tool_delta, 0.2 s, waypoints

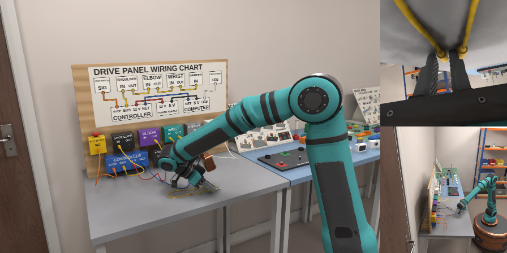R 71 502 951, 73 67 14, -19 0 98, 17. Camera 517, -1 24 97, 100 4 0

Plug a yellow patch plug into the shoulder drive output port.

R499499501500499500483
